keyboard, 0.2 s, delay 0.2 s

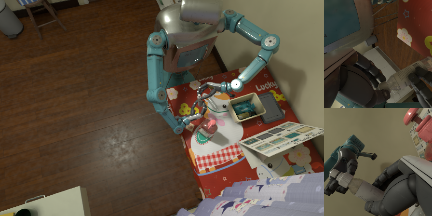R 282 1217 535, 28 -20 94, 92 -22 -33, 25, tips 14 25 125, 20 65 126, 4 66 125. L 276 1155 553, -73 45 -52, 49 -19 -85, 15, tips 15 -31 124, 22 -61 127, 4 -61 125. Base. Camera 2061, 3 93 38, 100 -3 0

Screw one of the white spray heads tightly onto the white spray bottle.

R> x15 L> x14
